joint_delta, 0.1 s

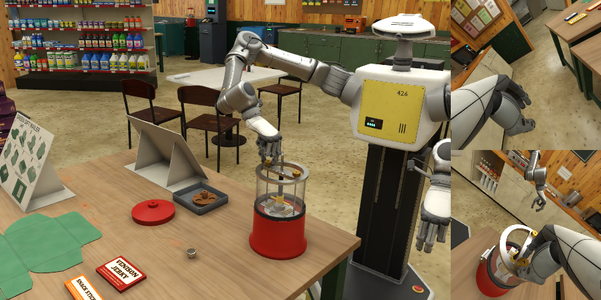R joints 105 74 -120 97 -26 47 100, 581 -223 293, 0 0 -100, 8 100 0, 10, tips 16 32 134, 16 68 135, 7 48 68, -11 47 60. L joints 82 76 -100 131 39 -64 101, 600 274 204, 0 0 -100, -99 -17 0, 30, tips 15 -27 134, 25 -73 135, 7 -74 135, -11 -44 71. Torso joints 681. Base. Camera 1568 411 794, -72 -59 -37, -64 77 0

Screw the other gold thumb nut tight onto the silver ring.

R498498503496501508491490t500505499i501495499m500500500r500499500 L500500500500500500500501t500501499i501501500m500500500r500500500 B500500500
